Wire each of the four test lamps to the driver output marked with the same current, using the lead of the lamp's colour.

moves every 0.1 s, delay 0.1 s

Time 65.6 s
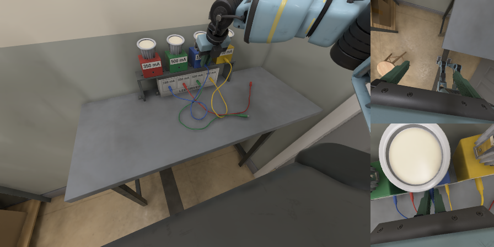C551 R523568389485591539593500536011e591517318 L408533255500600501594500535110e381494185 E480551

hold
R500500498500500500517
hold
hold
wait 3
R501495498
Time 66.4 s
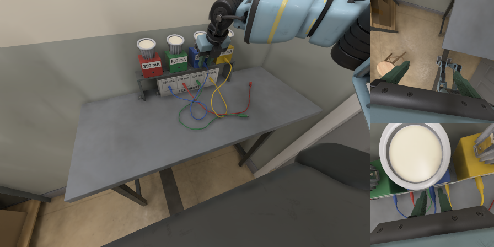C551 R523568389485591539593500536028e591517318 L408533255500600501594500535110e381494185 E480551

R505490494
R516480489500503500500
R529474487500507500500
R545481495500513500500
R557496505500517500500e529499486
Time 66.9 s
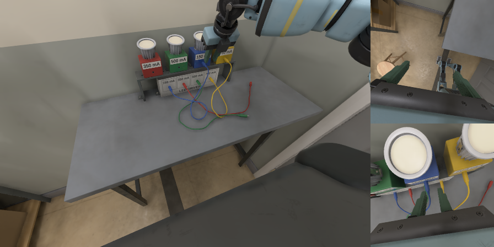C551 R530560385487591540595500531028e598514315 L408533255500600501594500535110e381494185 E480551

R562507513500519500500
R561512516501520500500
R559516518501519500500
R558520519500519500500
R555526518500518500500e509510497
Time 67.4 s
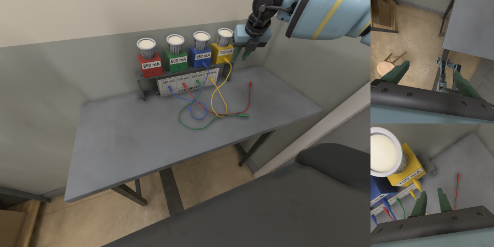C551 R562563392501590543600500497028e612517309 L408533255500600501594500535110e381494185 E480551

R551532517501517500500
R544538514501515500500
R532544510501511499500
R518541507501506499500
R507533503
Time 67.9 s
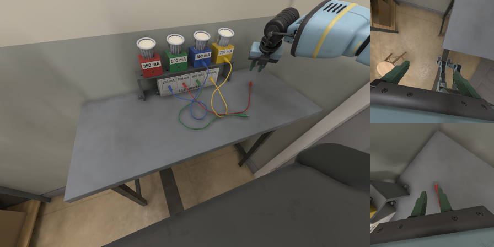C551 R588582400514590541595500468028e615524309 L408532255500600501594500535110e381493185 E480551

R501521500
R500510500
R500503500
hold
hold
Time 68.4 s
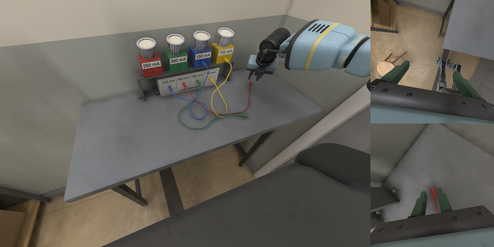C551 R590592401515590541594500466028e615528309 L408532255500600501594500535110e381493185 E480551

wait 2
R500506500
R500512501
R500517501500499500500
R500517501
R500512501500499500500
